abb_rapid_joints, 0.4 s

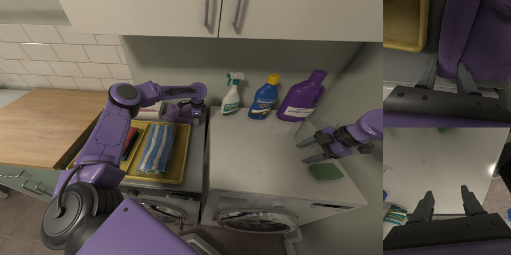R joints 111 34 59 68 -18 -86 -70, 610 -172 112, -5 39 -92, -89 -43 -14, 56. L joints 106 38 52 65 -46 -81 -19, 634 329 17, 6 3 -100, 89 45 7, 41. Torso joints 705. Base. Head 32 46. Camera 119 43 572, 59 37 -72, 53 -85 0
T_ROB_R: MoveAbsJ [111.3,33.5,59.1,68.2,-18.4,-86.3,-69.8], vmax, fine, tool0;
T_ROB_R: g_MoveTo 56.5;
T_ROB_L: MoveAbsJ [106.1,37.6,52.3,65.5,-45.8,-81.0,-19.4], vmax, fine, tool0;
T_ROB_L: g_MoveTo 40.8;
Set_torso [705.4];
Set_base [0.0,0.0,0.0];
Set_head [32.0,46.1];

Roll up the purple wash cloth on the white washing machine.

T_ROB_L: MoveAbsJ [107.2,38.4,51.6,68.1,-46.4,-80.5,-18.1], vmax, fine, tool0;
T_ROB_L: g_MoveTo 20.8;
